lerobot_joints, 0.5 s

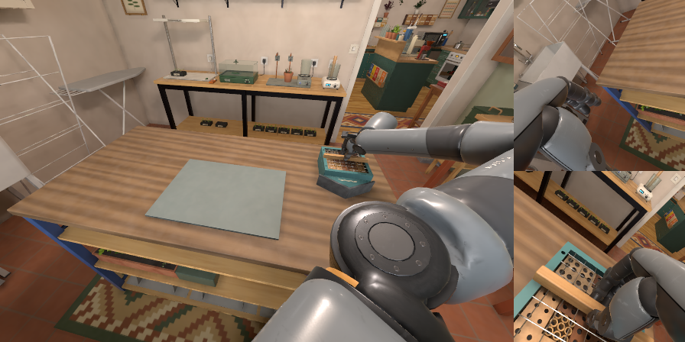R joints 85 134 -121 103 68 -30 56, 325 -735 102, 5 -1 -100, 60 -80 4, 7, tips 17 35 123, 25 59 125, 6 59 124, -14 43 56. L joints 44 70 -9 125 68 -101 48, 534 284 308, 0 0 -100, -100 0 0, 96, tips 17 13 122, 29 -106 123, 6 -107 125, -18 -107 121. Torso joints 633. Base. Head -42 40. Camera 112 -35 540, 56 -52 -64, -67 -74 1
{"right_j1.pos": 85.2, "right_j2.pos": 134.4, "right_j3.pos": -120.8, "right_j4.pos": 102.7, "right_j5.pos": 68.3, "right_j6.pos": -29.8, "right_j7.pos": 56.4, "right_grip.pos": 8, "right_thumb_x.pos": 16.6, "right_thumb_y.pos": 35.3, "right_thumb_z.pos": 122.8, "right_index_x.pos": 24.6, "right_index_y.pos": 58.9, "right_index_z.pos": 124.7, "right_middle_x.pos": 5.6, "right_middle_y.pos": 59.4, "right_middle_z.pos": 123.9, "right_ring_x.pos": -13.5, "right_ring_y.pos": 42.7, "right_ring_z.pos": 56.5, "left_j1.pos": 44.1, "left_j2.pos": 70.0, "left_j3.pos": -9.5, "left_j4.pos": 125.2, "left_j5.pos": 68.0, "left_j6.pos": -101.3, "left_j7.pos": 47.5, "left_grip.pos": 100, "left_thumb_x.pos": 16.9, "left_thumb_y.pos": 12.6, "left_thumb_z.pos": 122.0, "left_index_x.pos": 29.1, "left_index_y.pos": -106.0, "left_index_z.pos": 123.5, "left_middle_x.pos": 5.6, "left_middle_y.pos": -106.9, "left_middle_z.pos": 124.6, "left_ring_x.pos": -18.0, "left_ring_y.pos": -107.0, "left_ring_z.pos": 121.0, "t1.pos": 632.8, "forward.pos": 0.0, "left.pos": 0.0, "turn_left.pos": 0.0, "pan.pos": -42.2, "tilt.pos": 40.4}

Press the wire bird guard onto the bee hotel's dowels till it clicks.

{"right_j1.pos": 84.7, "right_j2.pos": 130.7, "right_j3.pos": -125.4, "right_j4.pos": 99.9, "right_j5.pos": 66.0, "right_j6.pos": -25.3, "right_j7.pos": 60.7, "right_grip.pos": 0, "right_thumb_x.pos": 22.4, "right_thumb_y.pos": 73.6, "right_thumb_z.pos": 101.8, "right_index_x.pos": 22.6, "right_index_y.pos": 36.1, "right_index_z.pos": 114.7, "right_middle_x.pos": 5.6, "right_middle_y.pos": 40.5, "right_middle_z.pos": 113.9, "right_ring_x.pos": -13.4, "right_ring_y.pos": 42.7, "right_ring_z.pos": 56.4, "left_j1.pos": 43.9, "left_j2.pos": 69.9, "left_j3.pos": -9.5, "left_j4.pos": 125.3, "left_j5.pos": 67.9, "left_j6.pos": -101.2, "left_j7.pos": 47.6, "left_grip.pos": 100, "left_thumb_x.pos": 16.8, "left_thumb_y.pos": 12.6, "left_thumb_z.pos": 122.0, "left_index_x.pos": 29.1, "left_index_y.pos": -106.0, "left_index_z.pos": 123.5, "left_middle_x.pos": 5.6, "left_middle_y.pos": -106.9, "left_middle_z.pos": 124.6, "left_ring_x.pos": -18.0, "left_ring_y.pos": -107.0, "left_ring_z.pos": 121.0, "t1.pos": 632.6, "forward.pos": -0.1, "left.pos": 0.0, "turn_left.pos": 0.0, "pan.pos": -42.1, "tilt.pos": 40.4}
